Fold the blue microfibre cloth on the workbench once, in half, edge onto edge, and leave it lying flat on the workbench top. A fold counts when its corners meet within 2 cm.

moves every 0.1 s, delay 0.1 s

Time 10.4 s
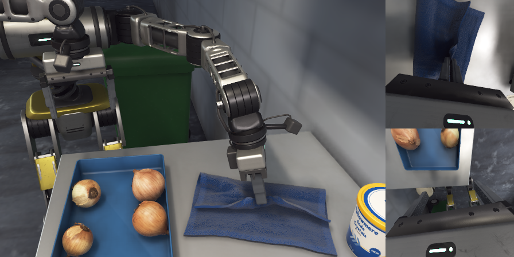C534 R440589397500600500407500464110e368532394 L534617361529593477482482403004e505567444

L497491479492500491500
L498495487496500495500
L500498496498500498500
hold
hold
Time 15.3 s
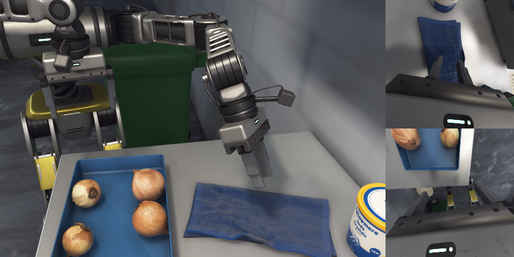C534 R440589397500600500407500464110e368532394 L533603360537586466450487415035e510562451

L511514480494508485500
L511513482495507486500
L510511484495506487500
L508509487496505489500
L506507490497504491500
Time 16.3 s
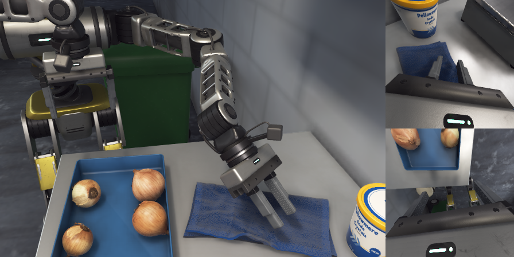C534 R440589397500600500407500464110e368532394 L542613346557562446431499427035e507569447

L508513490499500498500
L510517486499500498500
L511516486498500498500
L508516491
L504514495
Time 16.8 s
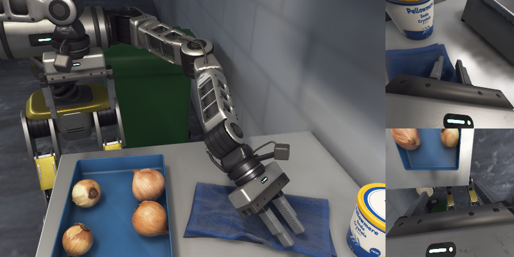C534 R440589397500600500407500464110e368532394 L546621341559559444431500427030e502574442

L502510498
L500506500500500500490
hold
L499501501500500500490
L500501500
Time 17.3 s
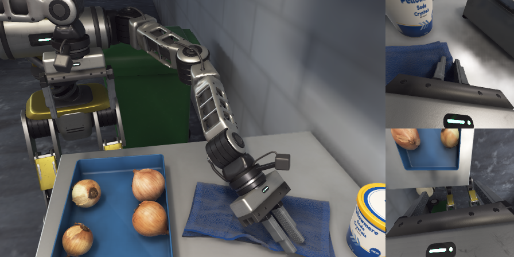C534 R440589397500600500407500464110e368532394 L547624340559559444431500427010e499578439

L501500499500500500495
L500501500500500500495
hold
hold
hold
L501500499
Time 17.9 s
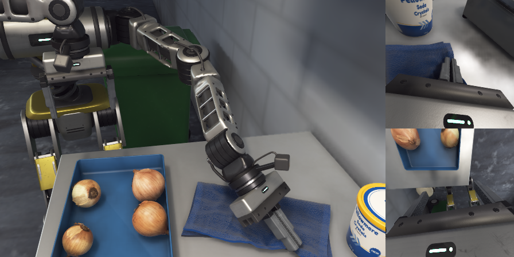C534 R440589397500600500407500464110e368532394 L547625340559558444431500427004e499578440

hold
hold
hold
L500495501
L501489502
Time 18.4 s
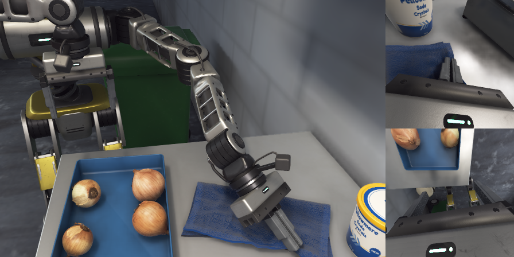C534 R440589397500600500407500464110e368532394 L547624340559558444431500427004e499578439

L504486503
L506488505
L507494506
L508499507
L505502504
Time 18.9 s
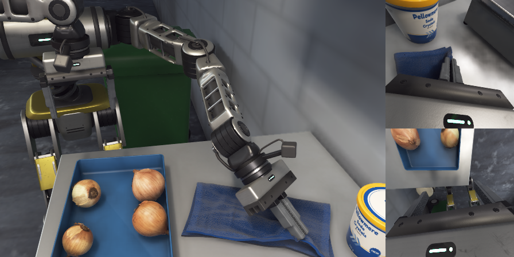C534 R440589397500600500407500464110e368532394 L549619342559558444431500427004e502575442

hold
hold
hold
L499496501
L498491502
L498488502
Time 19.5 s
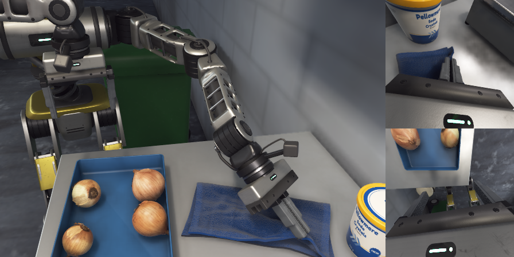C534 R440589397500600500407500464110e368532394 L550619343559558444431500427004e503574443

L498488502
L498489502
Re501500500 L498490502e502491502
hold
L500498500
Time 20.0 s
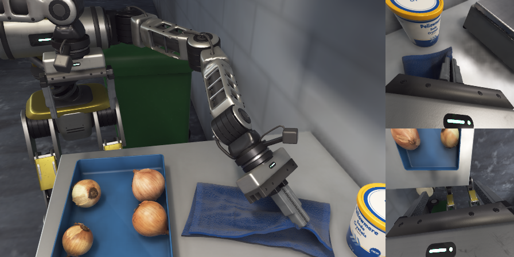C534 R440589397500600500407500464110e368532394 L549614344559558444431500427004e506571445

hold
hold
hold
L500502504
L501503507
L503505507
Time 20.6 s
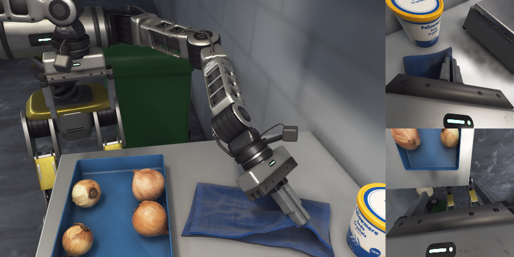C534 R440589397500600500407500464110e368532394 L549613344559558444431500427004e506570446

L503507504
L502509502
L501508501
L501505501
hold
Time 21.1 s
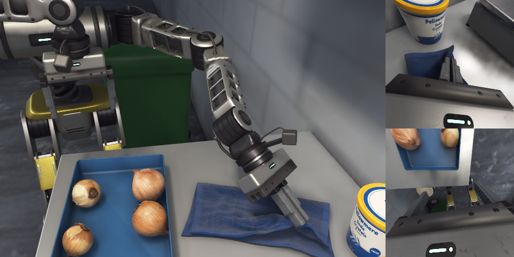C534 R440589397500600500407500464110e368532394 L550617347559558444431500427004e508571448

L500500500
hold
L500498500
L500491501
L499483503
L498478507
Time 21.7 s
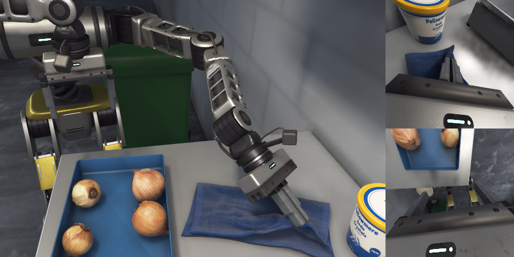C534 R440589397500600500407500464110e368532394 L550616347559558444431500427004e508571448

L498477510
L499476514
L498476517
L498479521
L499483524
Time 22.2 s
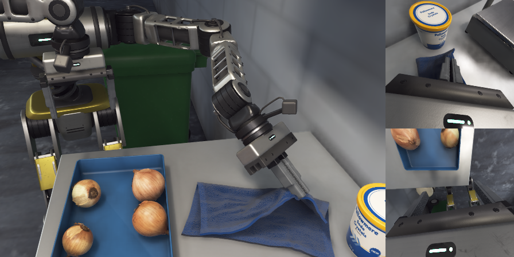C534 R440589397500600500407500464110e368532394 L549603354559558444431500427004e513565456

L500489525
L501493524
L501496521e508495520
L501498517
L501500509
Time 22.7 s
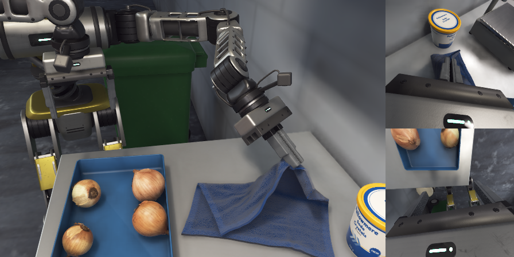C534 R440589397500600500407500464110e368532394 L549597366559558444431500427004e519561469

hold
hold
hold
hold
hold
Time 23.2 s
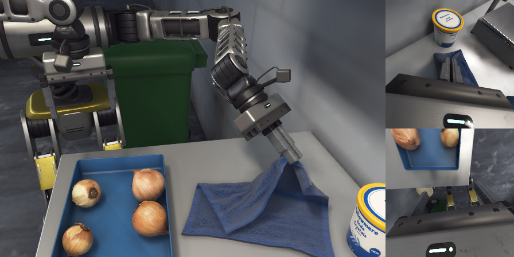C534 R440589397500600500407500464110e368532394 L549597369559558444431500427004e520561471

hold
L502505495
L505510490
L506515486
L506516485
L506517483
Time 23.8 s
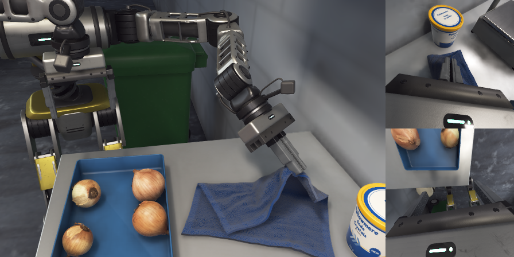C534 R440589397500600500407500464110e368532394 L551602364559559444431500427004e519563468

L505518481
L503516481
L502513482
L500510484
L499507486
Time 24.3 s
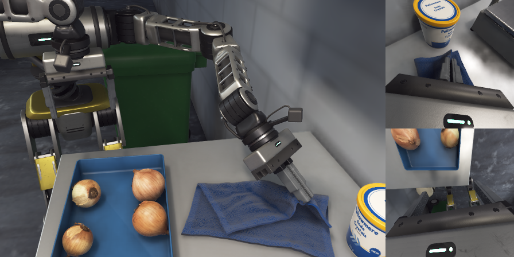C534 R440589397500600500407500464110e368532394 L554610354559559444431500427004e514567457

L499503492
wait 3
L500500500
hold
L500501497
L499503491
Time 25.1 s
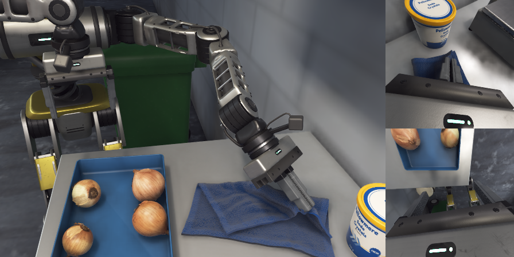C534 R440589397500600500407500464110e368532394 L553611351559558444431500427004e511569453

L498507487
L499511487
L499514489
L498517492
L498518495
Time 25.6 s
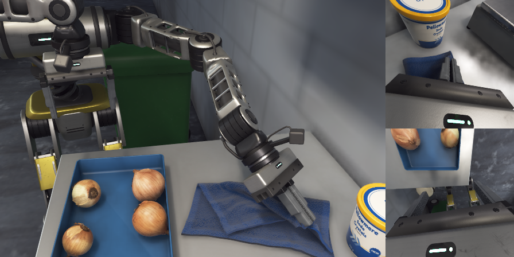C534 R440589397500600500407500464110e368532394 L553616345559559444431500427004e506572446

L498515497
L499511499
hold
hold
L500500500
